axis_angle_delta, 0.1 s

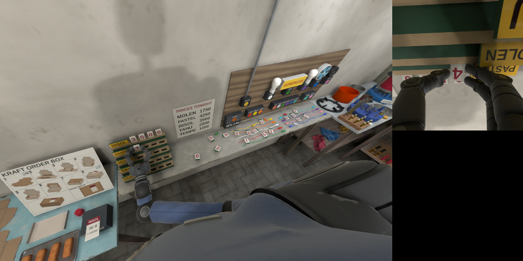R 679 157 189, 100 1 9, -2 99 10, 31, tips 0 -28 176, 15 25 176, -15 26 177. Base. Head -21 49. Camera 126 -30 885, 61 -23 -75, -36 -93 0

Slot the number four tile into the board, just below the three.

position: -0.4 0.0 0.0; rotation: -0.76 0.04 -0.65 0.1; gripper: 3.1; thumb: 0.0 0.1 0.0; index: 0.0 0.1 0.0; middle: 0.0 0.0 0.0
